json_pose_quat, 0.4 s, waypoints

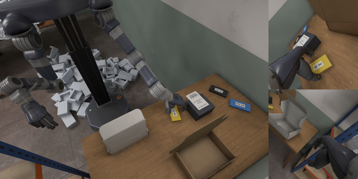R 447 -255 1033, 15 13 -98, 95 24 18, 46, tips 15 16 124, 23 77 125, 6 78 125, -10 40 66, -21 39 59. L 633 369 888, 0 0 -100, -35 -94 0, 75, tips 15 -2 125, 24 -91 125, 6 -92 125, -10 -41 66, -21 -39 60. Base. Camera 913 18 1643, -57 22 -79, 45 89 -8
{"right": {"position": [0.447, -0.255, 1.033], "rotation": [0.019, 0.609, 0.787, 0.096], "gripper": 0.046, "thumb": [0.015, 0.016, 0.124], "index": [0.023, 0.077, 0.125], "middle": [0.006, 0.078, 0.125], "ring": [-0.010, 0.040, 0.066], "little": [-0.021, 0.039, 0.059]}, "left": {"position": [0.633, 0.369, 0.888], "rotation": [0.001, -0.984, 0.177, 0.002], "gripper": 0.075, "thumb": [0.015, -0.002, 0.125], "index": [0.024, -0.091, 0.125], "middle": [0.006, -0.092, 0.125], "ring": [-0.010, -0.041, 0.066], "little": [-0.021, -0.039, 0.060]}, "base": [0.000, 0.000, 0.000]}

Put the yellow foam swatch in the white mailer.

{"right": {"gripper": 0.047, "ring": [-0.010, 0.040, 0.065]}, "left": {"position": [0.632, 0.369, 0.862], "gripper": 0.049, "thumb": [0.015, -0.013, 0.125], "index": [0.024, -0.076, 0.125], "middle": [0.006, -0.077, 0.125], "little": [-0.021, -0.039, 0.059]}}
